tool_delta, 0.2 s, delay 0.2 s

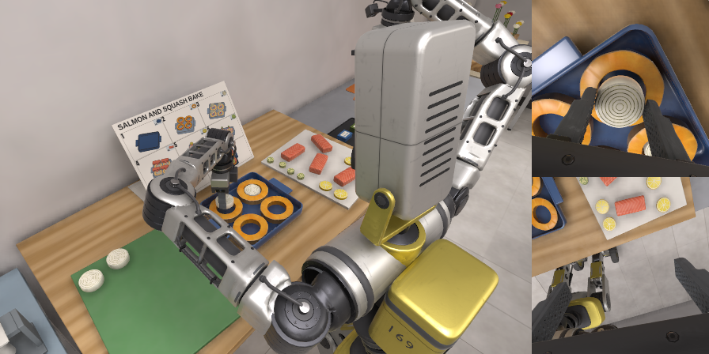R 303 331 789, 0 100 0, 77 0 64, 110. L -110 688 693, 0 100 0, 0 0 100, 51. Base. Camera 755, 2 65 76, 100 -3 0

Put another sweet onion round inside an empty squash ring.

R500500500 L495503511500500500499 B500500500
